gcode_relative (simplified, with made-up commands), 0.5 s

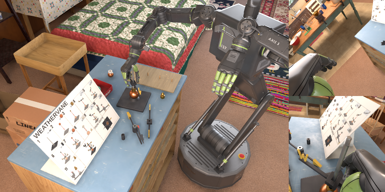R 510 -280 136, 2 42 -91, 100 1 3, 28, tips 15 17 125, 15 77 126, 6 44 74, -10 40 66, -22 39 59. L 383 178 390, 0 0 -100, -95 -31 0, 96, tips 15 12 123, 21 -106 124, 4 -106 125, -13 -107 122, -28 -104 102. Base. Camera 1077 639 1059, -42 -59 -69, -81 58 -1

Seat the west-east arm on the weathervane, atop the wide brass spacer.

T1 G91 G1 X0.2 Y0.8 Z3.1 A0.4 B1.2 C-8.3 S28.0
